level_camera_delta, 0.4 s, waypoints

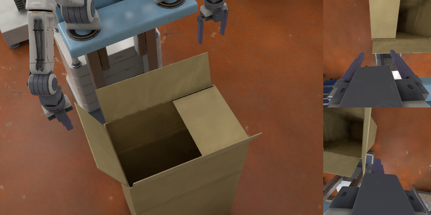R -351 1080 704, 6 100 6, -88 8 -47, 0. L 136 995 1020, 0 100 0, -89 0 -45, 80. Camera 2109, -3 81 58, 100 4 0

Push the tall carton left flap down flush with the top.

R529582454502499497500 L500500500
